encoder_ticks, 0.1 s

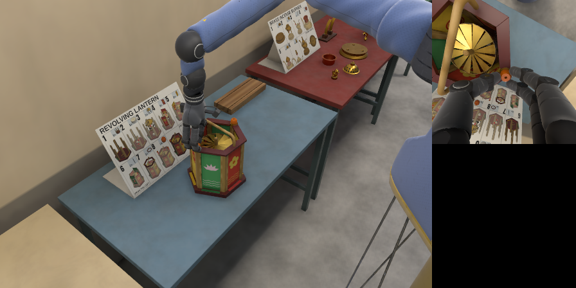R joints 99 72 -114 109 -75 -3 62, 629 -546 246, 0 -1 -100, 44 90 -1, 13, tips 0 -18 176, 15 20 178, -15 16 177. Torso joints 843. Base. Camera 665 435 1078, -8 -75 -65, -99 11 0
3175,2862,748,3287,1199,2014,2759,13,0,-18,176,15,20,178,-15,16,177,843,0,0,2048

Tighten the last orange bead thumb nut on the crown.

3212,2864,718,3297,1199,2021,3027,1,0,-12,174,15,15,177,-15,12,176,831,0,0,2048
